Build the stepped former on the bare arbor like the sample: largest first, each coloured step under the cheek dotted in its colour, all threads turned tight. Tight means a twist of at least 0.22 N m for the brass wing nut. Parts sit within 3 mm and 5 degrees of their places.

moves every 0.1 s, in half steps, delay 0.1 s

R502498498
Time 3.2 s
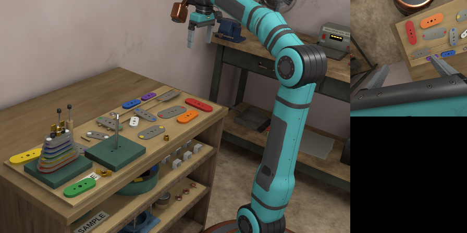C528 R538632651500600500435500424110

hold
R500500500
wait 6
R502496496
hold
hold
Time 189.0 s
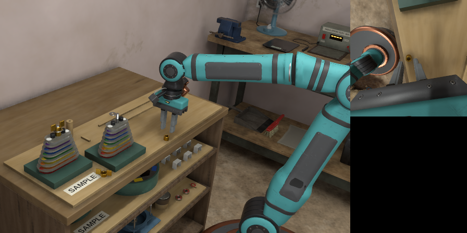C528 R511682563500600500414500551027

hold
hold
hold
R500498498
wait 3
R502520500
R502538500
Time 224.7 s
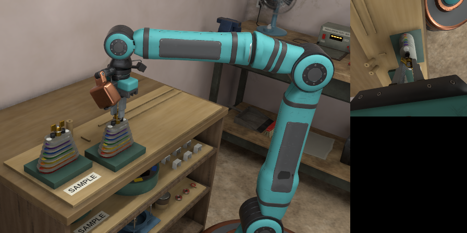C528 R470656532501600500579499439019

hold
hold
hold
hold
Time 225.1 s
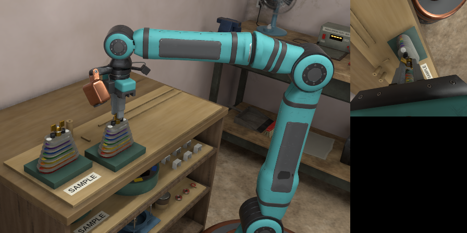C528 R470656532501600500565499424019

R502498500500544502500
R502498500500580502500
R502498500500580502500
hold
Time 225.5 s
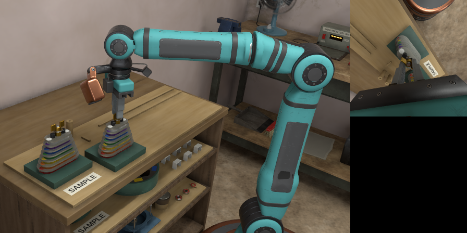C528 R470656532500600500544500410021

hold
R502498500500510500497
hold
hold
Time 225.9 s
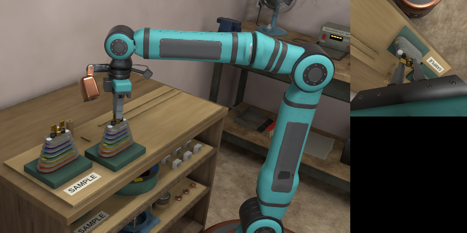C528 R470656532500600500534500406024

R502498500500506500508
hold
hold
hold
R502498500500506500534
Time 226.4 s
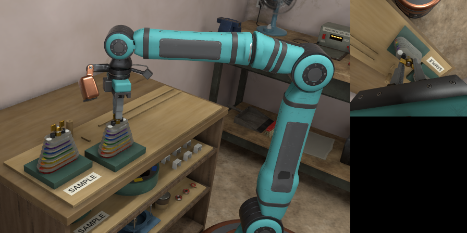C528 R470656532500600500534500406024

hold
hold
hold
R504488500
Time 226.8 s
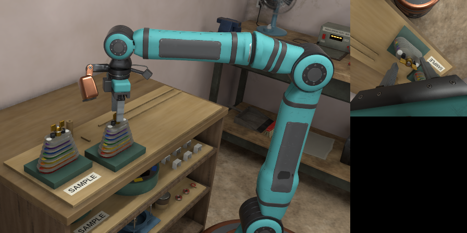C528 R470656532500600500531500405058

R504470500
R504446500
R504420500
R514400501
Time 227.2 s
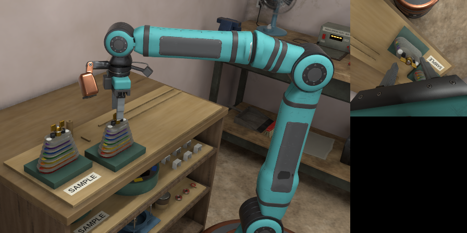C528 R470653532500600500531500405058

R532392500
R550392502
R562400501
R560414501
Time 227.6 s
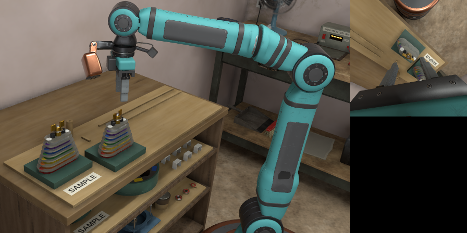C528 R474637532500600500531500405058

R550432500
R534454500
R520472499
hold
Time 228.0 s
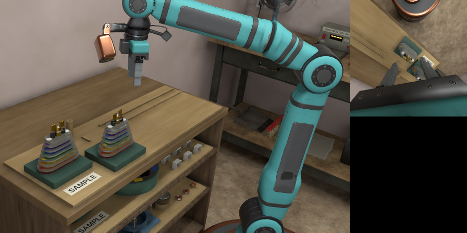C528 R482625532500600500531500405058

hold
hold
hold
hold
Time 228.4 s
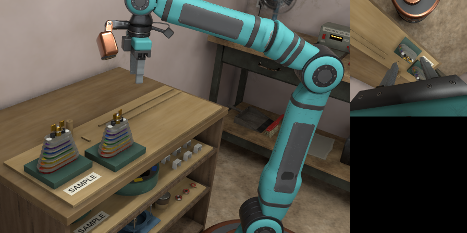C528 R483623532500600500531500405058

hold
hold
hold
hold
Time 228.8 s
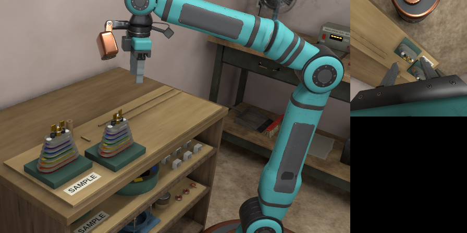C528 R483623532500600500531500405058

hold
hold
hold
hold
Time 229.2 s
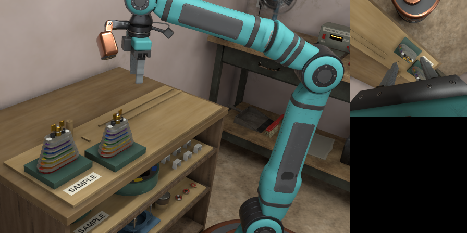C528 R483623532500600500531500405058

done
